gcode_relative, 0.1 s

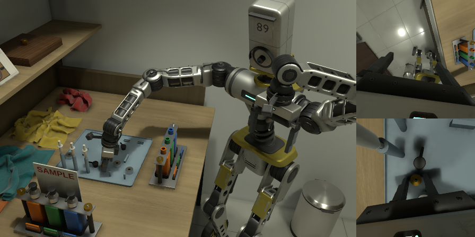R 566 -390 19, 20 -13 -97, -56 -83 0, 39. L 370 236 443, 0 0 -100, 0 -100 0, 110. Base. Camera 1058 590 977, -57 -61 -55, -74 67 4

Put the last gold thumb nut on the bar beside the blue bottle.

T1 G91 G1 X0.2 Y0.2 Z-0.4 A0.0 B0.0 C0.0 S17.0
